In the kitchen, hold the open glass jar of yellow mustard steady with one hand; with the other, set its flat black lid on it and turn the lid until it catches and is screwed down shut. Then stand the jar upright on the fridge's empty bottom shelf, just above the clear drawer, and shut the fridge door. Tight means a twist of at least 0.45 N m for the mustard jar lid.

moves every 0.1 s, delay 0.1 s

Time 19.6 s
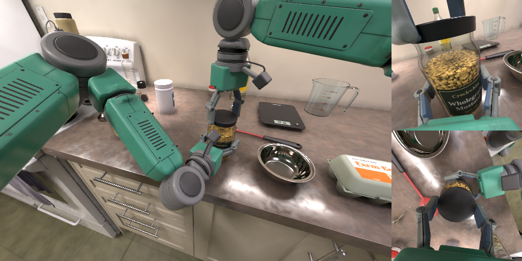C536 R515549334499600500411499454072e581508282 L516570336551509585586500449081e433516329 E517536

R501502499
R501502499500500499500
hold
hold
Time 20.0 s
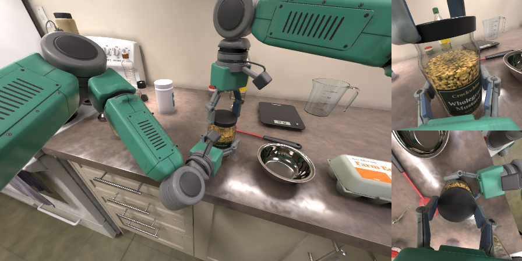C536 R515549334499600500411499454072e581508282 L516570336551509585586500449081e433516329 E517536

hold
R502501497
R501502496
hold
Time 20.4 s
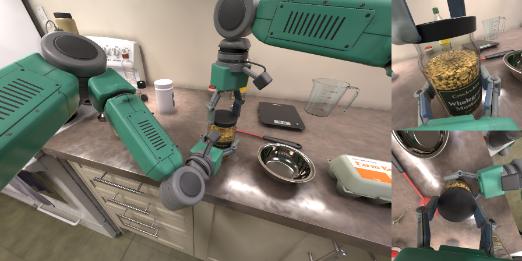C536 R515549333499600500411499455072e582507281 L516570336551509585586500449081e433516329 E517536

hold
R500502496
hold
R499502497
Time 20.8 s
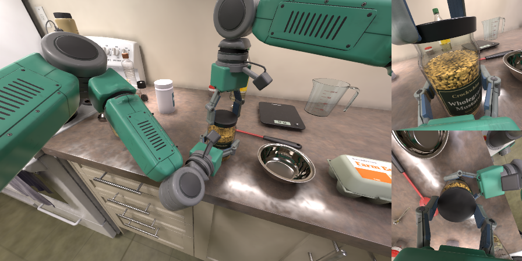C536 R515549333499600501411500455072e582507281 L516570336551508585586500448081e433516329 E517536

R499502498 L501499499
R499502499
hold
hold
